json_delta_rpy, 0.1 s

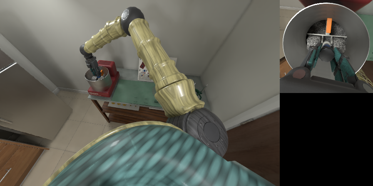R 926 -177 238, 0 0 -100, -87 -50 0, 38. Base. Head -39 52. Camera 107 -50 841, 47 -39 -79, -64 -77 0

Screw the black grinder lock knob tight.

{"arm": {"position": {"x": 0.0, "y": 0.6, "z": 0.0}, "rotation": {"roll": 0.2, "pitch": -0.2, "yaw": -11.5}, "grip": 0.25}}
